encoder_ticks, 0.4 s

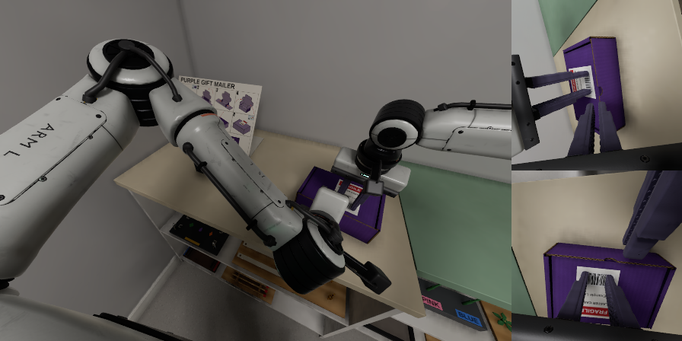R joints 108 32 -108 102 91 -78 -90, 500 -146 949, 20 -7 -98, 37 93 1, 30. L joints 107 2 -111 123 40 -80 26, 439 -83 974, 76 -27 -60, -56 20 -80, 8. Torso joints 353. Base. Head 15 42. Camera 150 22 1328, 72 19 -67, 26 -97 0
3275,2416,819,3210,3081,1159,1028,30,3264,2074,780,3453,2500,1135,2340,8,353,0,0,2048,2218,2525

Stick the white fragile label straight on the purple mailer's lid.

3277,2412,800,3210,3081,1176,1031,30,3273,2099,781,3476,2503,1136,2337,9,353,0,0,2048,2217,2525
